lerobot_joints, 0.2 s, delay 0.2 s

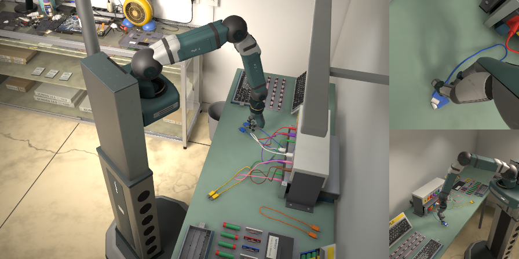R joints 23 68 94 18 41, 496 -145 31, -27 54 -80, 36 -71 -60, 0, tips 53 46 116, 21 45 119, 5 40 64. Torso joints 838. Base. Camera -527 -981 1255, 46 56 -69, 77 -63 0
{"j1.pos": 22.5, "j2.pos": 68.4, "j3.pos": 93.6, "j4.pos": 18.1, "j5.pos": 40.6, "grip.pos": 0, "thumb_x.pos": 52.5, "thumb_y.pos": 45.7, "thumb_z.pos": 116.1, "index_x.pos": 20.9, "index_y.pos": 44.8, "index_z.pos": 118.8, "middle_x.pos": 5.5, "middle_y.pos": 40.2, "middle_z.pos": 63.9, "t1.pos": 837.5, "forward.pos": 0.0, "left.pos": 0.0, "turn_left.pos": 0.0}

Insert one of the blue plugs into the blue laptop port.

{"j1.pos": 21.2, "j2.pos": 68.2, "j3.pos": 91.5, "j4.pos": 20.4, "j5.pos": 12.8, "grip.pos": 0, "thumb_x.pos": 40.2, "thumb_y.pos": 47.0, "thumb_z.pos": 119.6, "index_x.pos": 21.2, "index_y.pos": 45.3, "index_z.pos": 119.0, "middle_x.pos": 5.6, "middle_y.pos": 40.6, "middle_z.pos": 63.7, "t1.pos": 837.5, "forward.pos": 0.0, "left.pos": 0.0, "turn_left.pos": 0.0}
